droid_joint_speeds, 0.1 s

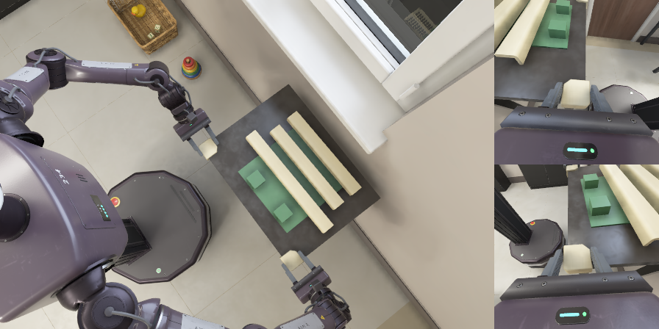R joints 63 55 -124 43 -20 78 -163, 422 -424 19, -3 81 -59, 100 3 0, 55. L joints 20 40 -48 87 -53 5 -165, 407 43 19, 2 -79 -62, -100 -3 1, 55. Torso joints 725. Base. Camera 379 -237 1193, 9 13 -99, 82 -57 0

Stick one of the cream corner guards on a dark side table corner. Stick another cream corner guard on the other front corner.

[-0.01, -0.01, 0.00, -0.02, 0.01, 0.01, 0.01, 0.41, 0.00, 0.00, 0.00, -0.01, 0.00, 0.00, 0.00, 0.41, 0.000, 0.000, 0.000, 0.00]
